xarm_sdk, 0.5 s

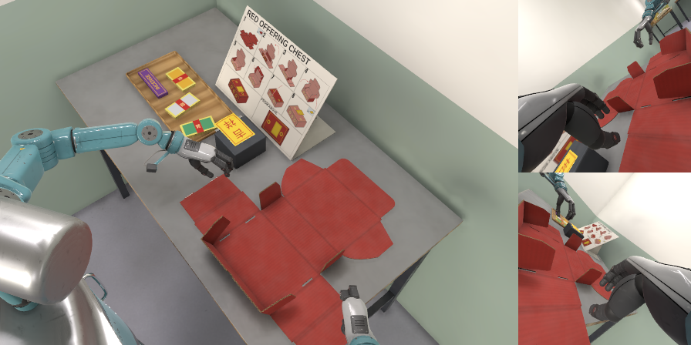R 572 -257 103, 28 33 -90, 58 69 44, 40, tips 15 20 124, 21 74 125, 4 74 125. L 564 244 105, 29 -32 -90, -60 67 -43, 40, tips 15 -19 124, 21 -74 125, 4 -74 125. Base. Camera 207 -404 1173, 35 45 -83, 78 -62 -1
right.set_servo_cartesian([572.4, -257.5, 103.0, 154.2, -0.1, 139.8])
right.set_gripper_position(351)
right.move_thumb(15.1, 19.7, 124.4)
right.move_index(21.1, 74.3, 125.2)
right.move_middle(4.1, 74.4, 125.0)
left.set_servo_cartesian([563.8, 244.2, 104.7, -154.3, 0.1, -137.9])
left.set_gripper_position(355)
left.move_thumb(15.2, -19.2, 124.5)
left.move_index(21.3, -74.3, 125.4)
left.move_middle(4.0, -74.4, 125.4)
base.move(0.0, 0.0, 0.0)

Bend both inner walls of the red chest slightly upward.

right.set_servo_cartesian([554.4, -299.1, 47.9, 148.4, 0.3, 140.6])
right.set_gripper_position(352)
right.move_thumb(15.0, 20.2, 124.4)
right.move_index(21.1, 73.8, 125.2)
right.move_middle(4.1, 73.9, 125.0)
left.set_servo_cartesian([545.1, 285.7, 49.7, -148.1, -0.2, -139.1])
left.set_gripper_position(354)
left.move_thumb(15.2, -19.0, 124.5)
left.move_index(21.3, -73.9, 125.3)
left.move_middle(4.0, -74.0, 125.3)
base.move(0.1, 0.0, 0.0)
